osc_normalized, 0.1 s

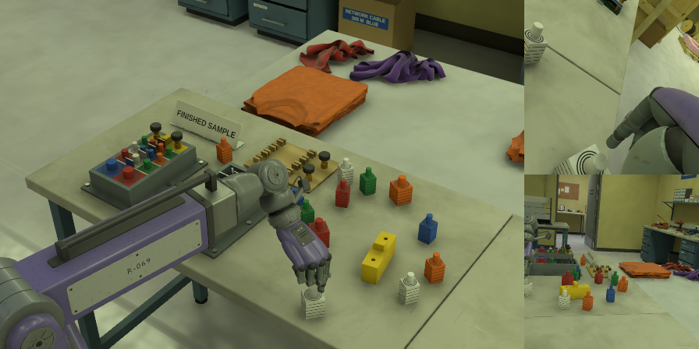R 600 -7 87, 0 0 -100, 21 -98 0, 14, tips 15 24 122, 15 71 123, 6 37 87, -8 31 78, -18 32 70. Base. Camera -2 -914 1115, 39 72 -58, 87 -50 -3

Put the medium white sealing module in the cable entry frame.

[0.002, 0.002, -0.032, 0.000, 0.000, 0.000, 0.69, 0.000, 0.000, 0.000, 0.000, 0.000, 0.000, 0.000, 0.000, 0.000, 0.000, 0.000, 0.000, 0.000, 0.000, 0.000, 0.000, 0.000, 0.000]
